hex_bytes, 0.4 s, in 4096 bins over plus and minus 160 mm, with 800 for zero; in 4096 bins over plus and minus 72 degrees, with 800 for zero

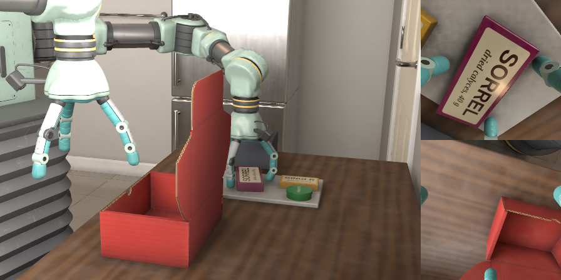R -196 242 823, 0 100 0, 50 0 87, 142, tips 0 -82 147, 71 41 147, -71 41 147. L 82 397 1217, 0 100 0, -52 0 -85, 101, tips 0 58 147, 51 -29 147, -51 -29 147. Base. Camera 1205, 0 25 97, 100 -2 0

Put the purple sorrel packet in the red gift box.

8008008008008008000008008008008008008008008008008008008008008008005C68007A980B7C982A80083682A800800800800
